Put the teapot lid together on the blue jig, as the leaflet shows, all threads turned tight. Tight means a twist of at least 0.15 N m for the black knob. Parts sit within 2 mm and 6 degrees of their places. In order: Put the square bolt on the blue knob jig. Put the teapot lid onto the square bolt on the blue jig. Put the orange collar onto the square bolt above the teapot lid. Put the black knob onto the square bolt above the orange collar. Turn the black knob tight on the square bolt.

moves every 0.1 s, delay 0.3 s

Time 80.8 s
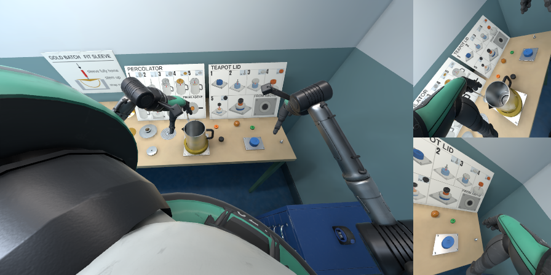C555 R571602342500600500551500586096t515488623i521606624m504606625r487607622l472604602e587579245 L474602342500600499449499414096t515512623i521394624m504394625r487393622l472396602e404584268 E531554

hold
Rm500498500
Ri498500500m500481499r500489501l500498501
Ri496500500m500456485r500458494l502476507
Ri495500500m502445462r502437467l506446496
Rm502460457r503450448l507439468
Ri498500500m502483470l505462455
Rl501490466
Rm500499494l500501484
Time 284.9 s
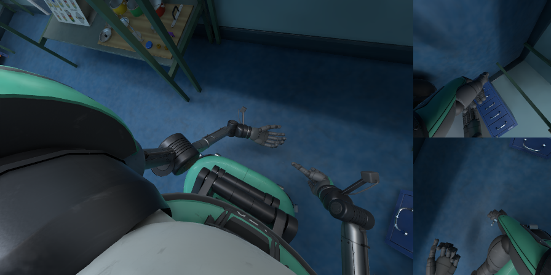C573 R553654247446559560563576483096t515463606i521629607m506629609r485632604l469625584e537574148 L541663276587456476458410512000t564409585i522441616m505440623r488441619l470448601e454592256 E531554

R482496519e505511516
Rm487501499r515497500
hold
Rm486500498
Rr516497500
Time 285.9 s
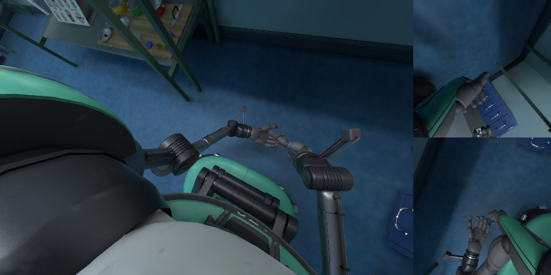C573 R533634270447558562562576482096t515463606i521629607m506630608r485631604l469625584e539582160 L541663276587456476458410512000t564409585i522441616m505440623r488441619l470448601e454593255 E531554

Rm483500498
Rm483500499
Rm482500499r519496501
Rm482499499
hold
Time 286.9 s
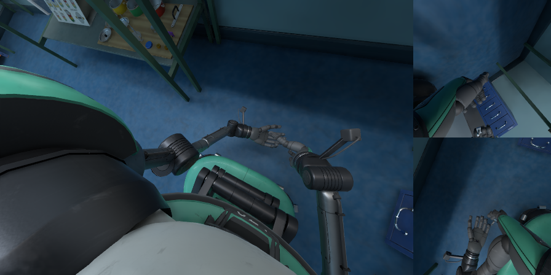C573 R533634270447558562562576482096t515463606i521629607m506630608r485631605l469625584e539582160 L541663276587456476458410512000t564409585i522441616m505440623r488441619l470448601e454593255 E531554

Rr522495500
Rm479499497 L503498497500501500500
L511494489500504500500
Rm478499497r523494500 L519491480500507500500e501500499
L526487473500509500500e502500500
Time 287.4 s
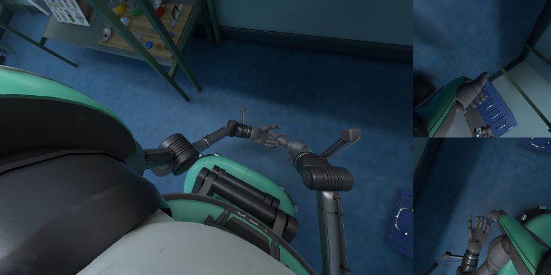C573 R533634270447558562562576482096t515463606i521629607m506630608r485631604l469625584e539582160 L541663276587456476458410512000t564409585i522441616m505440623r488441619l470448601e454593255 E531554

L526484472500510500500
Rm477499498 L522479477500509500500e494501498
L516477483500506500500
L510477489500504500500
L505479494
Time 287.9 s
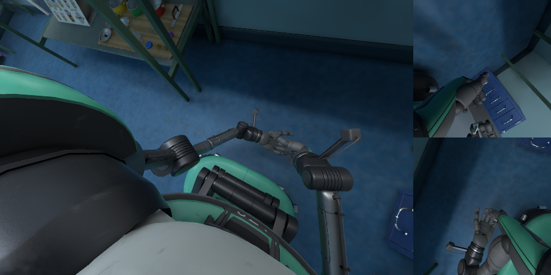C573 R533634270447558562562576482096t515463606i521629607m506630608r485631604l469625584e539582160 L552658264583456465459410517000t564409585i522441616m505440623r488441619l470448601e455593254 E531554

L502483498500501500500
L499490499
L499495500
L500499500
hold
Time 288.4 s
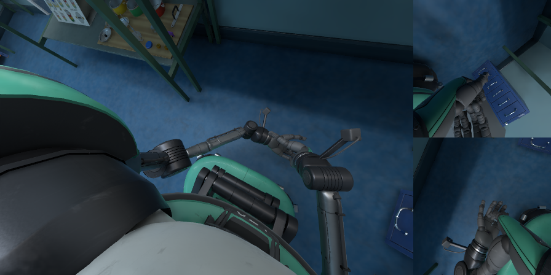C573 R533634270447558562562576482096t515463606i521629607m506631608r485631605l469625584e539582160 L557646259580456460461410520000t564409585i522441616m505440623r488441619l470448601e448593252 E531554

hold
Rr523494499
Rm498500500r502500500
Rt507505504i501502499
Rt534528513i505507495m498506500r501502500l499500500
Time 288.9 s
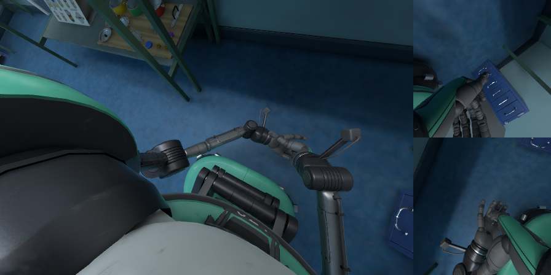C573 R533634270447558562562576482096t515463606i521629607m506631608r485631605l469625584e539582160 L557645259580456459461410520000t564409585i522441616m505440623r488441619l470448601e447593252 E531554

Rt557564507i509513491m498517497r500504499l495500500
Rt552595486i510513489m498521493r496511494l489500499
Rt523592470i508507492m499516492r496511493l486500499
Rt499563472i505503495r496510492l490500498
Rt494527486m500504497r497505495l492499499
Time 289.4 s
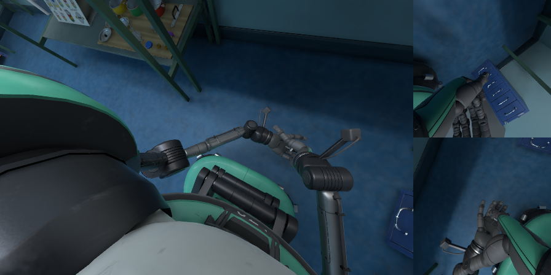C573 R533634270447558562562576482096t563506618i528641600m507644606r483635603l466625584e539582160 L557645259580456459461410520000t564409585i522441616m505440623r488441619l470448601e447593252 E531554

Rt493512495m500502498r498503497
hold
Rt496503499i500503496
Rr499500500
hold
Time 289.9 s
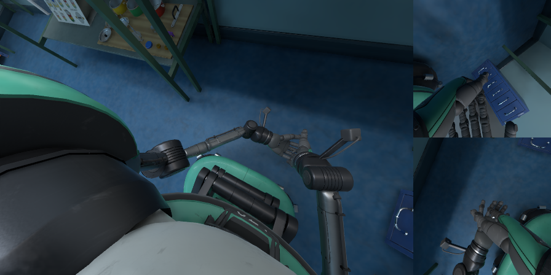C573 R533634270447558562562576482051t573584587i534643597m506657598r478648594l452623583e539582160 L557645259580456459461410520000t564409585i522441616m505440623r488441619l470448601e447593252 E531554

hold
hold
Rr499500499
hold
hold
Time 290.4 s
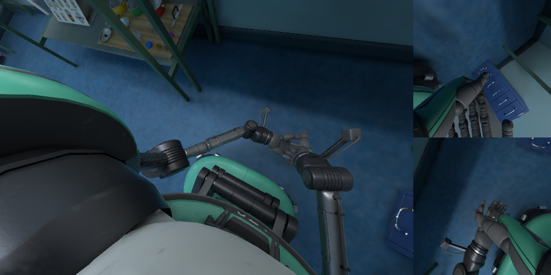C573 R533634270447558562562576482049t569587586i534645595m506657598r477648594l451623583e539582160 L557645258580456460461410520000t564409585i522441616m505440623r488441619l470448601e447593252 E531554

hold
Rr499501499
hold
hold
hold
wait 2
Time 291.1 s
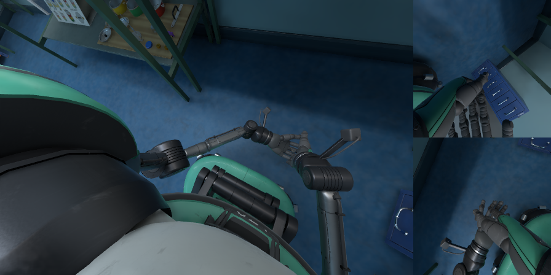C573 R533634270447558562562576482049t569587586i534645595m506657598r477648593l451623583e539582160 L557645258580456460461410520000t564409585i522441616m505440623r488441619l470448601e447593252 E531554

hold
hold
hold
Rr499501499
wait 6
Rr500501499
hold
hold
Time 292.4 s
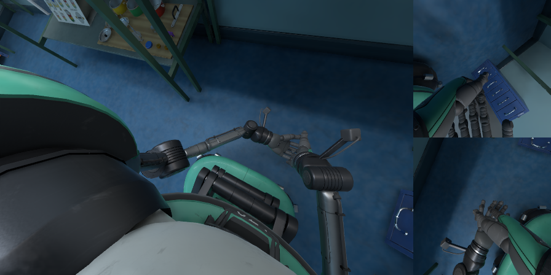C573 R533634270446558562562576482049t569587586i534645595m506657598r477648593l451623583e539582160 L557645259580456460461410520000t564409585i522441616m505440623r488441619l470448601e447593252 E531554

hold
hold
hold
hold
hold
Rr499500498
hold
hold
Rr500501498
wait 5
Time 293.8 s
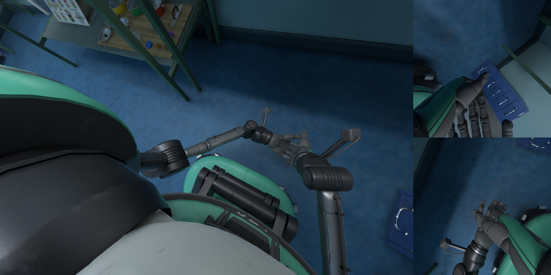C573 R533634270447558562562576482049t569587586i534645595m506657598r477645597l451623583e539582160 L557645259580456459461410520000t564409585i522441616m505440623r488441619l470448601e447593252 E531554

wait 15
R500497500
R501493501
R501487501
R502483502
R503480503
R507479503e512503504
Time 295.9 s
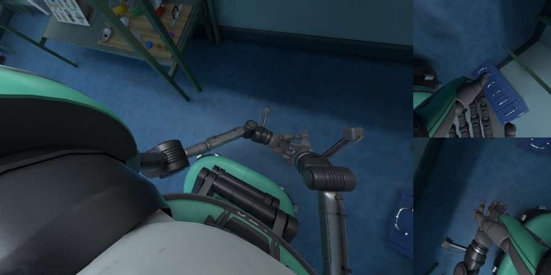C573 R533632270447558562562576482049t569587586i534645595m506657598r477645597l451623583e539582160 L557645259580456459461410520000t564409585i522441616m505440623r488441619l470448601e447593252 E531554

R521483501e521503503
R536489500e522502503
R543495500e521500502
R544497499
R538498498
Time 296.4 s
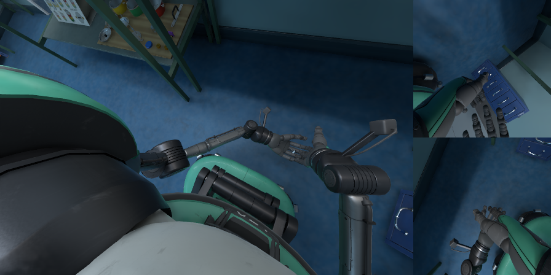C573 R540623271447558562562576482049t569587586i534645595m506657598r477645597l451623583e543583161 L557645259580456459461410520000t564409585i522441616m505440623r488441619l470448601e447593252 E531554

R531499499
R523499500
R516499499
R510499499
R506500500
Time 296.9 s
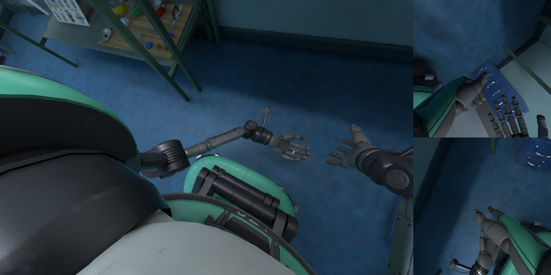C573 R560622271446558562562576482049t569587586i534645595m506657598r477645597l451623583e553583162 L557645259580456459461410520000t564409585i522441616m505440623r488441619l470448601e447593252 E531554

R503500500
hold
hold
hold
hold
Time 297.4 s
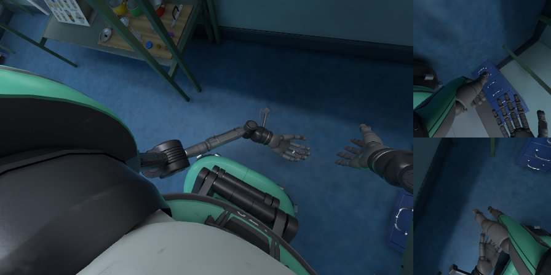C573 R565622270446558562562576482049t569587586i534645595m506657598r477645597l451623583e555583162 L557645259580456459461410520000t564409585i522441616m505440623r488441619l470448601e447593252 E531554

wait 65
R501500499500498499500 L500498500
R504499498499496497500 L499496501
R507499497499493494500 L499493501
R510499496499490492500 L499490500
R512499495499487491500 L499487500
R514500494499486489500 L498486500
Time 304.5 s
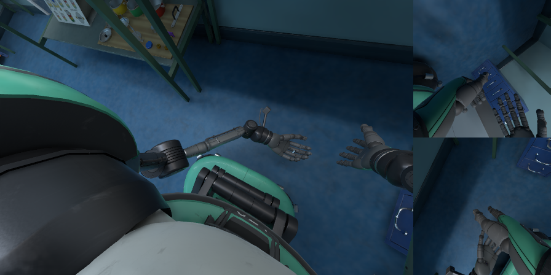C573 R566621270446560559565574484049t569587586i534645595m506657598r477645597l451623583e556583162 L556644259580456459461410520000t564409585i522441616m505440623r488441619l470448601e447593252 E531554

R514500493499485488500e523489494 L498485501
R513499493499485488500e523488494 L499485501
R513499493499485489500 L499485501
R513500493498485489500 L498485500
R512500493499485488500 L498485500
